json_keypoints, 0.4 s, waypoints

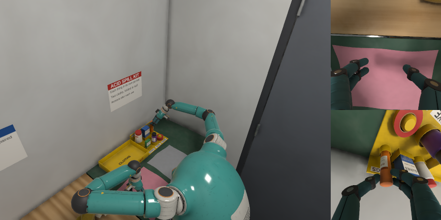R 650 -369 122, 50 29 -82, -49 87 1, 21, tips 0 -20 146, 12 18 146, -12 18 147. L 323 159 55, -2 1 -100, 100 -2 -2, 76, tips 0 47 145, 12 -46 146, -12 -46 146. Base. Camera -213 652 1117, 49 -68 -55, -80 -60 3
{"right": {"points": [589.8, -404.0, 220.0, 659.5, -386.5, 121.8, 639.6, -351.2, 122.4], "thumb": [0.0, -19.8, 145.6], "index": [11.5, 17.6, 146.3], "middle": [-11.5, 18.0, 147.3]}, "left": {"points": [326.0, 158.7, 174.5, 371.1, 158.3, 53.5, 275.5, 160.4, 55.7], "thumb": [0.0, 46.8, 145.2], "index": [11.5, -46.0, 146.5], "middle": [-11.5, -46.0, 146.5]}, "base": [0.0, 0.0, 0.000]}

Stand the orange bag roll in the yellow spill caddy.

{"right": {"points": [589.8, -404.0, 228.0, 661.7, -390.4, 129.8, 637.4, -347.3, 130.4], "thumb": [0.0, -25.2, 146.0], "index": [11.5, 22.5, 146.6], "middle": [-11.5, 23.1, 147.6]}, "left": {"points": [325.0, 158.3, 175.0, 370.8, 157.3, 54.0, 274.2, 160.8, 56.0], "thumb": [0.0, 46.9, 145.1], "index": [11.5, -45.5, 146.8], "middle": [-11.5, -45.5, 146.8]}, "base": [-0.5, 0.1, 0.000]}
